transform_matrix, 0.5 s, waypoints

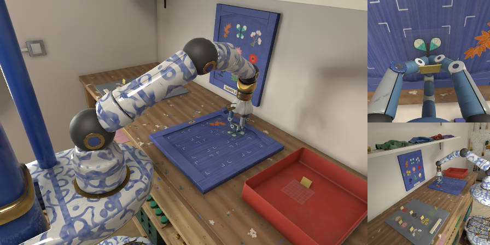R 647 3 33, 1 2 -100, 56 83 2, 0, tips 0 -7 145, 7 2 146, -7 4 146. Base. Camera -58 -546 593, 51 68 -53, 81 -58 3
matrix: -0.827 0.562 0.007 0.647 0.562 0.827 0.016 0.003 0.003 0.018 -1.000 0.033; gripper: 0.000; thumb: 0.000 -0.007 0.145; index: 0.007 0.002 0.146; middle: -0.007 0.004 0.146
base: 0.000 0.000 0.000

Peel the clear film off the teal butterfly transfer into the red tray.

matrix: -0.821 0.569 -0.037 0.645 0.569 0.822 0.013 0.003 0.038 -0.010 -0.999 0.033; gripper: 0.006; thumb: 0.000 0.006 0.139; index: -0.012 -0.007 0.133; middle: 0.012 -0.007 0.132
